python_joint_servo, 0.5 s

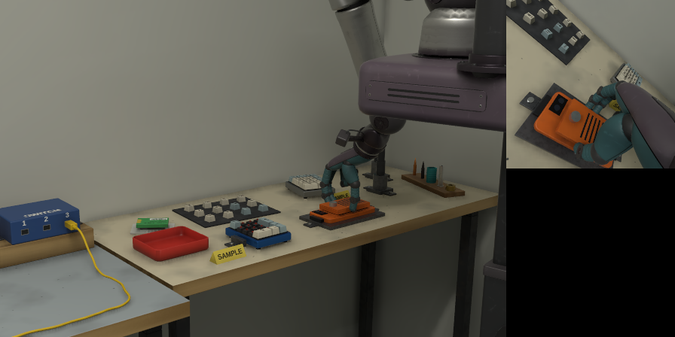R joints 21 78 -20 108 -32 -49 24, 417 -228 857, 0 0 -100, 98 -20 0, 53, tips 15 11 124, 24 79 125, 7 79 125, -10 40 59, -21 40 54. Torso joints 903. Base. Camera -442 1091 1311, 63 -74 -24, -76 -65 0
arm.servo_j([0.368, 1.357, -0.357, 1.880, -0.564, -0.859, 0.418])
arm.gripper.move(0.053)
arm.move_thumb(0.015, 0.011, 0.124)
arm.move_index(0.024, 0.079, 0.125)
arm.move_middle(0.007, 0.079, 0.125)
arm.move_ring(-0.010, 0.040, 0.059)
arm.move_little(-0.021, 0.040, 0.054)
torso.move(0.903)
base.move(0.000, 0.000, 0.000)

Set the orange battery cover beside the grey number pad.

arm.servo_j([0.368, 1.347, -0.359, 1.888, -0.570, -0.858, 0.420])
arm.gripper.move(0.038)
arm.move_thumb(0.016, 0.027, 0.123)
arm.move_index(0.024, 0.071, 0.125)
arm.move_middle(0.006, 0.072, 0.123)
arm.move_ring(-0.011, 0.042, 0.056)
arm.move_little(-0.021, 0.041, 0.052)
